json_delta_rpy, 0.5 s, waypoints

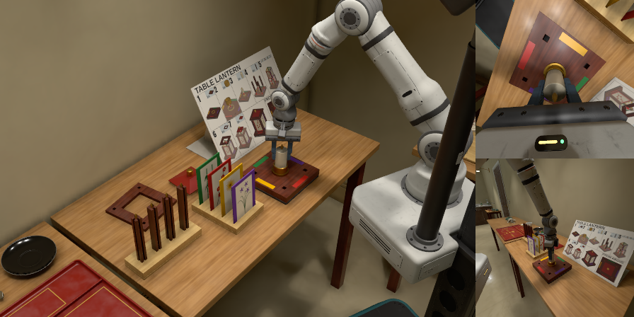R 491 220 100, 0 0 -100, 50 87 0, 37. Base. Camera -717 1010 1193, 70 -37 -61, -46 -89 0

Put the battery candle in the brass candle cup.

{"arm": {"position": {"x": 0.2, "y": 0.2, "z": -13.0}, "grip": 0.25}}
